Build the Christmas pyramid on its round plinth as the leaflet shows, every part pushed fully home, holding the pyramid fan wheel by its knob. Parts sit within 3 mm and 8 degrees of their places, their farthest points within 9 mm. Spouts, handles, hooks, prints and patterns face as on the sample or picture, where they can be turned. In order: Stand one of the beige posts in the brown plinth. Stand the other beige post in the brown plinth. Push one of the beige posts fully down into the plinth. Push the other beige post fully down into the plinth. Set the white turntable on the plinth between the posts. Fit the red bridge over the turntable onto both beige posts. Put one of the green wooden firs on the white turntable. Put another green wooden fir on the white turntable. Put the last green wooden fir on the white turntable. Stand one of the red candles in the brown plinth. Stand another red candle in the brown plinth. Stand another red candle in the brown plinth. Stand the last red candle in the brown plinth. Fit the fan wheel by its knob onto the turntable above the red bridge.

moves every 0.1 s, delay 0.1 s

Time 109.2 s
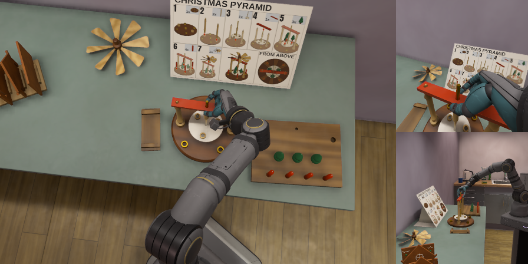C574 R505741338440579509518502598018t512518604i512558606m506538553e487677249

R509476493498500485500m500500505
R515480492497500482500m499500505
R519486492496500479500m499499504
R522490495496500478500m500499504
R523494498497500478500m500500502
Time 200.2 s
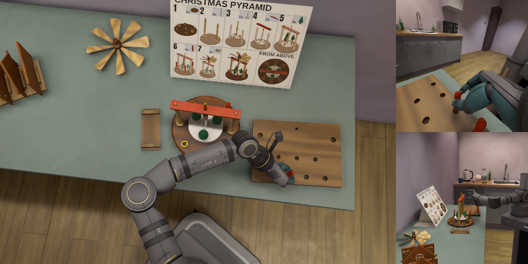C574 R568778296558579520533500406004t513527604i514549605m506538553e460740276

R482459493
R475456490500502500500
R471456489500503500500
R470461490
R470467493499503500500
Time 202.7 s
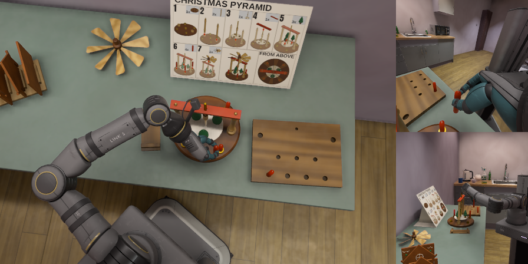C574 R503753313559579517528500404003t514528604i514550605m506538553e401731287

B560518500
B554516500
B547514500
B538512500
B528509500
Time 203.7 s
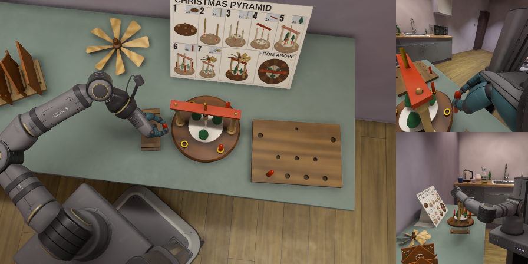C574 R474753326559579517528500404003t514528604i514550605m506538553e372731301

hold
R496503508500501500500
R492507516500502500500
R489513527500503500500
R489517535500504500500
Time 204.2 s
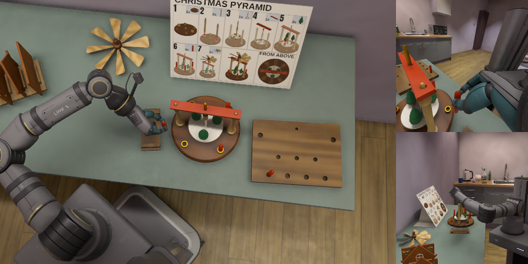C574 R471755331560579516526500403003t514528604i514550605m506538553e373732302

R496522543500505501500
R504526549500506501500
R516528550500507501500
R525528546500507500500
R533525536501507501500
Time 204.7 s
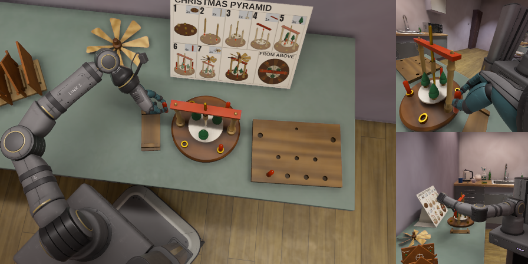C574 R475767352561579509515499401003t514528604i514550605m506538553e388736312

R538521525501506501500
R538517515501505501500
R536513509501503500500
R529510506501502500500
R522507504
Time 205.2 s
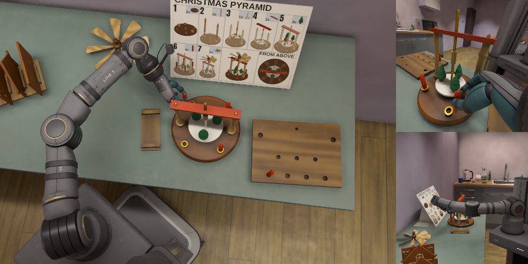C574 R489774358561579505509500400003t514528604i514550605m506538553e410737318

R513504502
hold
hold
hold
hold
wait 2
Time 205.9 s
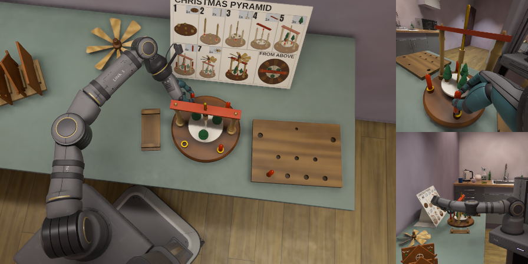C574 R493775358560579506509500400003t514528604i514550605m506538553e413738318

R498500499
R497501498499500499500
R496502498
hold
R498502500
R499502500
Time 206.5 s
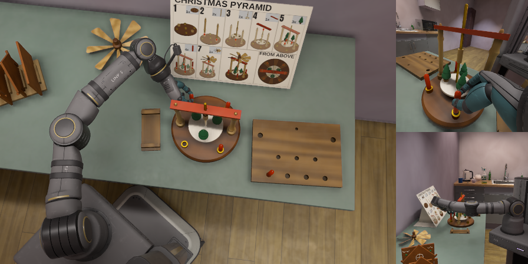C574 R492776358561579505509500400003t514528604i514550605m506538553e412738318

R499504500
R499504500
R499505500
R500505500e500505499
R500505500e500505499
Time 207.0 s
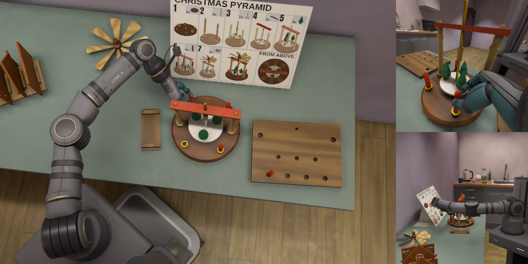C574 R492777358561579505509500400003t514528604i514549605m506538553e412739318

R500505500e500504499
R500505500e500503499
R500505500e500503499
R500499500
hold
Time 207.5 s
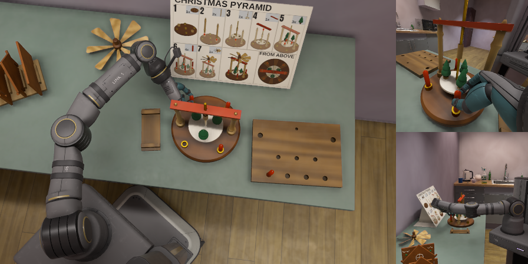C574 R492779358561579505509500400003t514528604i514550605m506538553e412741318

hold
R499499500
hold
hold
Rt501511496i501491497
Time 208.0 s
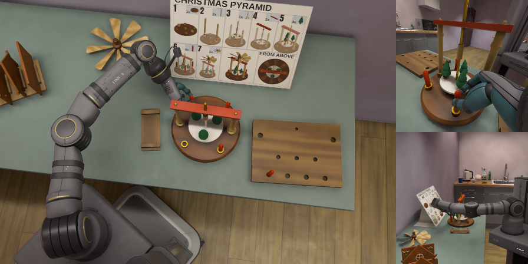C574 R492779358561579505509500400003t514528604i514550605m506538553e412740318

R499501500t501516494i502486495
R499503500500500499500i502485495
R499505500i503484494
R499506500500500499500
R500507500
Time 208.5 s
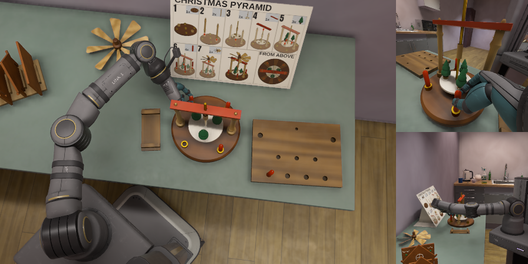C574 R491779358562578505509499400002t514529603i514550605m506538553e412741318

R500506500
R500506500
R500506500
R500506501
R500506501
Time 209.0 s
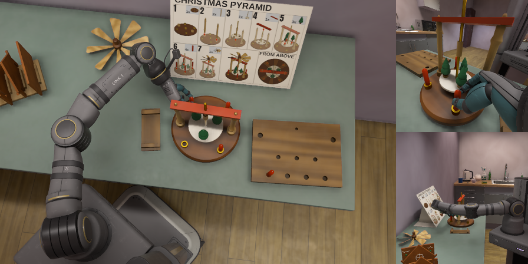C574 R491781357562578505509499400002t515529603i514550605m506538553e412742318

hold
R500500500
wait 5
R500500500t500510497i501489496
Rt500502499i500497499
R499499500t500499500i500501500
